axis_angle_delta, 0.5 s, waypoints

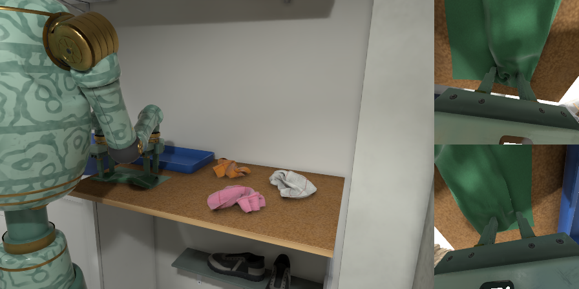R 438 -81 36, -2 1 -100, 100 0 -2, 41. L 390 98 18, 1 0 -100, -100 0 -1, 44. Base. Camera -486 -799 440, 87 42 -25, 43 -90 1

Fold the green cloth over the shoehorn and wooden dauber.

right position: -0.1 -0.1 -1.9; rotation: -0.18 -0.98 -0.10 1.6; gripper: 3.5
left position: 0.3 0.0 -0.1; rotation: -0.38 0.92 -0.06 0.2; gripper: 3.6
base: 0.0 0.0 0.0
